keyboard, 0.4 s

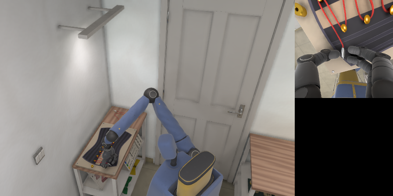R -293 1655 1331, 0 100 0, 63 0 77, 20, tips 0 -22 159, 15 20 160, -15 20 160. Base. Camera 1678, 0 59 80, 100 -1 0

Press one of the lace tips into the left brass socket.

> a9 w8 k5 q2 l6
